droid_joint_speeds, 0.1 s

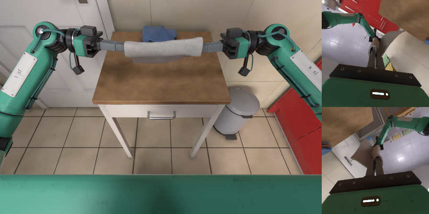R joints 45 49 -38 106 -46 57 -43, 551 -124 983, -3 99 -11, -95 0 30, 5. L joints 40 42 -28 106 -55 64 -37, 548 119 990, -5 -99 -11, 95 -1 -30, 4. Torso joints 510. Base. Head 0 56. Camera 126 0 1288, 56 0 -83, 0 -100 0

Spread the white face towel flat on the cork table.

[-0.11, 0.00, 0.10, 0.09, -0.17, -0.04, -0.58, 0.96, -0.09, -0.04, 0.10, 0.05, -0.17, 0.01, -0.58, 0.99, 0.000, 0.000, 0.000, 0.00, 0.00, 0.00]
